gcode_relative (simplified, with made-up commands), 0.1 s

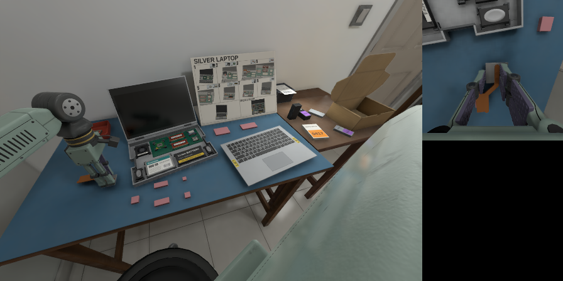R 656 56 32, -12 5 -99, -92 37 13, 26. Base. Head -38 44. Camera 221 -50 463, 57 -44 -69, -61 -79 0

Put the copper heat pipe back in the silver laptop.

G91 G1 X-0.3 Y0.4 Z6.7 A0.0 B0.0 C0.0 S20.0
